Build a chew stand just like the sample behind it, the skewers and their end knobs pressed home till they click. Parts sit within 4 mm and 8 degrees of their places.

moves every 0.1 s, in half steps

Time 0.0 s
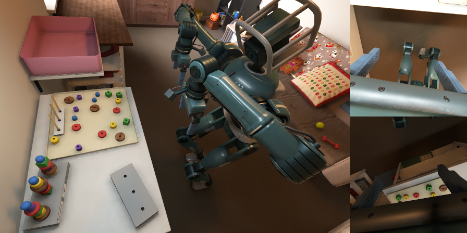C550 R526626421499600499519500402110e527584495 L532619347501600500481500598110e583576292

hold
B500500503
B502498512
B503497523
B505496535
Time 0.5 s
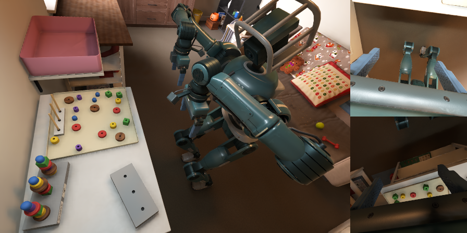C550 R524626417500600499524500403110e524584492 L534619343501600500476500597110e586576292

B506494545
B507493554
B508492562
B509492568
B510491572
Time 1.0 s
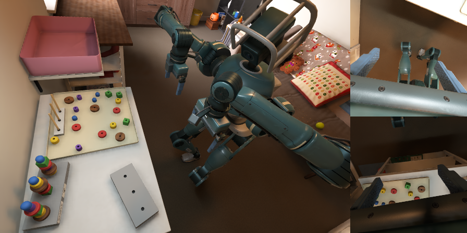C550 R520626399500600499546500411110e503584474 L546619330500600500454500589110e607576292

B510491575
B510491576
B510491575
B510491572
B509492567
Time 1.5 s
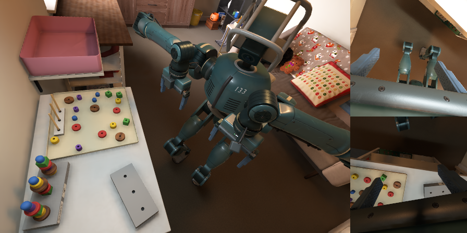C550 R520626376500600499569500428110e483584443 L565619317500600500431500572110e635576298

B508493561
B507493554
B506494544
B505496534
B503497523
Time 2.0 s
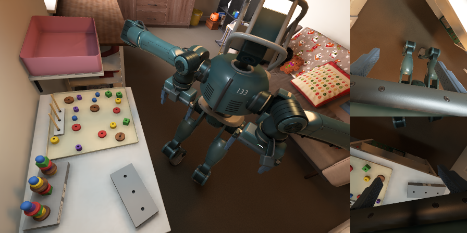C550 R524626363500600499581500441110e474584419 L578619312500600501419500559110e651576307

B501499512
hold
hold
hold
hold
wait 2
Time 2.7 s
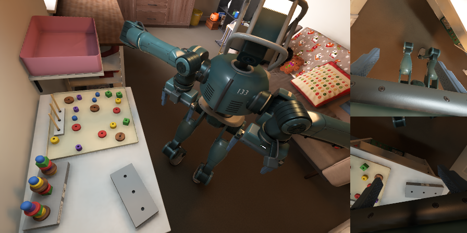C550 R524626362500600499582500442110e474584417 L579619312500600500418500558110e653576308

R502500501501500498500
R505502498501502492500
R508502495499506485500e496502511
R511500493500508478500e495500519
R514498490499512470500e492504522
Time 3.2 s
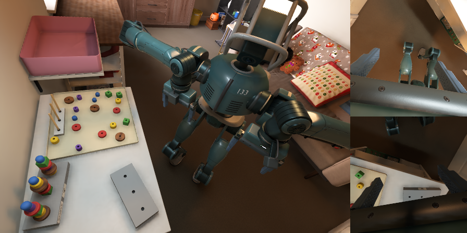C550 R526626361511599499579491439110e473584419 L579619312500600500418500558110e653576308

R516496485497516463500e490508526
R517490479495520457500e489510530
R514480469493524450500e489512534
R506468457489530444500e489512541
R491458445486538441500e487516544
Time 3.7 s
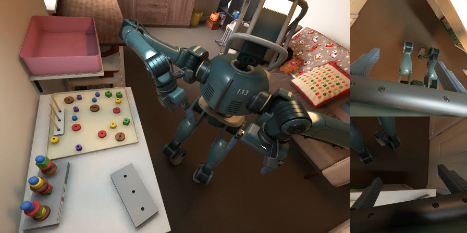C550 R529620352555582484547453425110e470587428 L579619312500600501418500558110e653576308

R471448436481546437500e488518549
R444440427477556436500e490520554
R408432420475564435500e491524557
R367432422475572437500e493528557
R324440433474580439500e494530560
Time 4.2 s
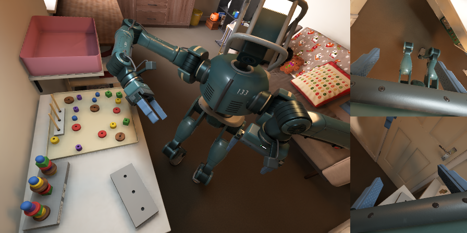C550 R504603331565531431465432436110e467593442 L579619312500600501418500558110e653576308

R286456455476588440500e498530561
R259478481479594443500e501532560
R250496510484594447500e504530553
R267512534491590452500e505522543
R295520549495584457500e505516532
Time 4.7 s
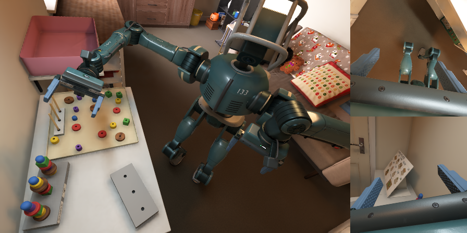C550 R439600332494500400407463506110e468600457 L579619312500600501418500558110e653576308

R332524554498576461500
R363532557502570462500e504500512
R389540561508564462500e503496508
R411552565514556463500e502496505
R431560568516552463500
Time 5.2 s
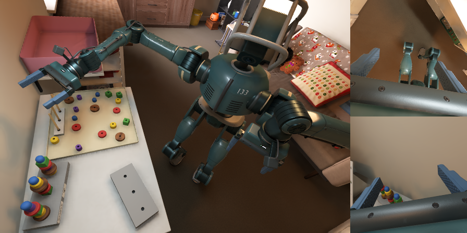C550 R407610347443516419418491556110e468601460 L579619312500600500418500558110e653576308

R450566571519548462500
R467568571520542463500
R482566570522536464500
R496564567522530465500
R505560560519526467500
